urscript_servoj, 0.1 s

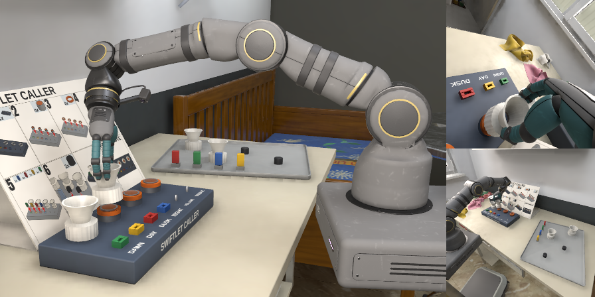R joints 12 58 4 45 32 88 -110, 577 4 136, 0 0 -100, -9 100 0, 47, tips 13 9 105, 20 68 106, 5 69 105. Torso joints 531. Base. Camera 314 853 395, 5 -97 -24, -100 -6 1
servoj([0.2129, 1.0109, 0.0669, 0.7926, 0.5638, 1.5364, -1.9143])
rq_move(107)
set_thumb([0.013, 0.009, 0.105])
set_index([0.020, 0.068, 0.106])
set_middle([0.005, 0.069, 0.105])
set_torso([0.531])
set_base([0.000, 0.000, 0.0000])

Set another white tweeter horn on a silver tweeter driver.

rq_move(154)
set_thumb([0.013, 0.017, 0.104])
set_index([0.020, 0.064, 0.106])
set_middle([0.005, 0.064, 0.105])
set_base([0.000, 0.000, -0.0002])
